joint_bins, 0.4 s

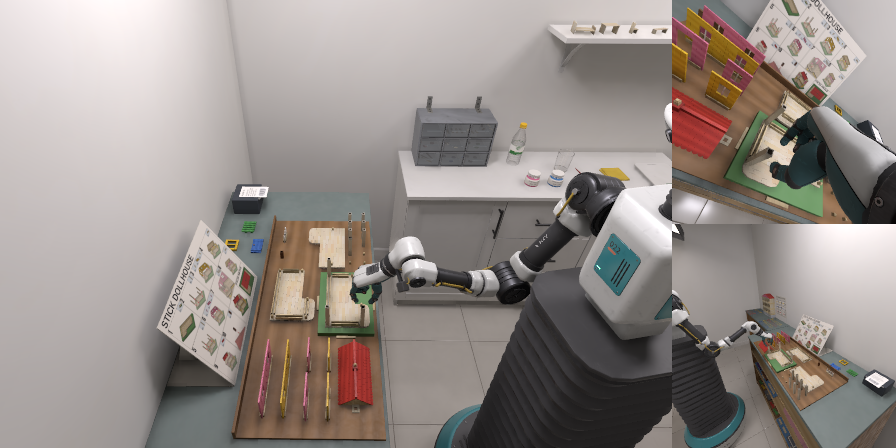R joints 16 5 97 -6 -75 13, 533 -286 138, 5 -3 -100, 97 -24 6, 15, tips 15 25 124, 15 68 125, 7 43 72, -10 40 64, -22 40 58. Torso joints 457. Base. Camera 761 529 1119, -13 -76 -63, -99 17 0

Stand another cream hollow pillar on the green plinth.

125 182 122 181 135 135 41 128 128 128 128 128 128 128 129 130 128 128 129 129 128 129 128 128 128 128
